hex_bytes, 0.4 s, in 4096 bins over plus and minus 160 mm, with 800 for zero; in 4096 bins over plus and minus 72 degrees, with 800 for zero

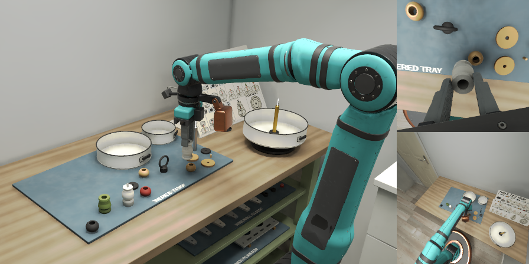R -8 614 1214, 0 100 -1, 38 1 92, 30. Camera 1497, 2 43 90, 100 -4 0

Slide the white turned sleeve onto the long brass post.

5A0BBF63C803804761D0B
